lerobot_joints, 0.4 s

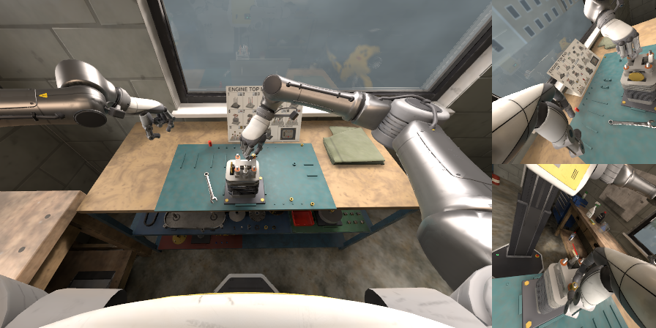R joints 75 40 -65 96 119 -79 -71, 557 -29 208, -1 3 -100, -73 68 3, 7, tips 17 34 122, 18 67 123, 7 47 79, -11 43 70. L joints 84 89 -88 129 77 -40 31, 581 286 297, 0 0 -100, -81 58 0, 13, tips 16 -30 123, 18 -72 124, 7 -47 80, -11 -44 71. Torso joints 825. Base. Head 0 50. Camera 134 0 668, 64 0 -77, 0 -100 0
{"right_j1.pos": 74.5, "right_j2.pos": 40.0, "right_j3.pos": -65.2, "right_j4.pos": 95.6, "right_j5.pos": 119.1, "right_j6.pos": -79.0, "right_j7.pos": -70.9, "right_grip.pos": 6, "right_thumb_x.pos": 17.0, "right_thumb_y.pos": 34.1, "right_thumb_z.pos": 122.1, "right_index_x.pos": 18.3, "right_index_y.pos": 67.4, "right_index_z.pos": 123.2, "right_middle_x.pos": 6.7, "right_middle_y.pos": 46.8, "right_middle_z.pos": 79.1, "right_ring_x.pos": -10.6, "right_ring_y.pos": 43.1, "right_ring_z.pos": 70.0, "left_j1.pos": 83.7, "left_j2.pos": 89.4, "left_j3.pos": -87.9, "left_j4.pos": 129.4, "left_j5.pos": 76.9, "left_j6.pos": -40.2, "left_j7.pos": 30.9, "left_grip.pos": 13, "left_thumb_x.pos": 16.2, "left_thumb_y.pos": -29.6, "left_thumb_z.pos": 122.6, "left_index_x.pos": 17.9, "left_index_y.pos": -71.6, "left_index_z.pos": 124.0, "left_middle_x.pos": 7.1, "left_middle_y.pos": -46.8, "left_middle_z.pos": 79.6, "left_ring_x.pos": -10.9, "left_ring_y.pos": -43.6, "left_ring_z.pos": 71.2, "t1.pos": 824.5, "forward.pos": 0.0, "left.pos": 0.0, "turn_left.pos": 0.0, "pan.pos": -0.1, "tilt.pos": 50.0}

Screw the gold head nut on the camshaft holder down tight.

{"right_j1.pos": 73.6, "right_j2.pos": 45.3, "right_j3.pos": -67.0, "right_j4.pos": 103.4, "right_j5.pos": 114.4, "right_j6.pos": -66.0, "right_j7.pos": -53.2, "right_grip.pos": 0, "right_thumb_x.pos": 17.8, "right_thumb_y.pos": 40.4, "right_thumb_z.pos": 121.2, "right_index_x.pos": 18.5, "right_index_y.pos": 62.1, "right_index_z.pos": 121.8, "right_middle_x.pos": 6.4, "right_middle_y.pos": 47.1, "right_middle_z.pos": 78.6, "right_ring_x.pos": -10.7, "right_ring_y.pos": 43.4, "right_ring_z.pos": 69.8, "left_j1.pos": 83.9, "left_j2.pos": 89.5, "left_j3.pos": -87.8, "left_j4.pos": 129.7, "left_j5.pos": 76.8, "left_j6.pos": -40.4, "left_j7.pos": 31.2, "left_grip.pos": 12, "left_thumb_x.pos": 16.3, "left_thumb_y.pos": -29.5, "left_thumb_z.pos": 122.6, "left_index_x.pos": 17.9, "left_index_y.pos": -71.5, "left_index_z.pos": 123.9, "left_middle_x.pos": 7.1, "left_middle_y.pos": -46.8, "left_middle_z.pos": 79.7, "left_ring_x.pos": -10.9, "left_ring_y.pos": -43.6, "left_ring_z.pos": 71.2, "t1.pos": 823.7, "forward.pos": 0.0, "left.pos": -0.1, "turn_left.pos": 0.0, "pan.pos": -0.1, "tilt.pos": 50.0}
